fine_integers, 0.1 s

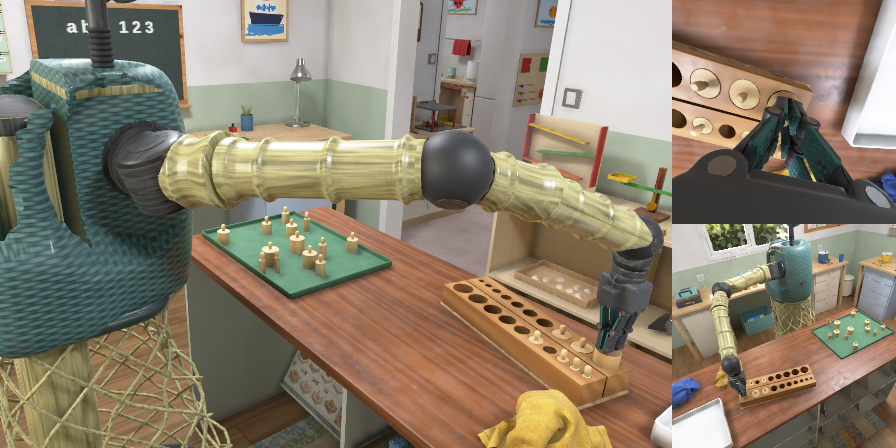R 775 -765 112, -1 0 -100, -21 -98 0, 5. Base. Camera -284 -1191 727, 57 74 -36, 80 -60 3
77549,-76495,11202,-31211,3286,132,474,0,0,0

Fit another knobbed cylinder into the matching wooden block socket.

77545,-76415,10551,-31210,3281,147,0,2,1,-3
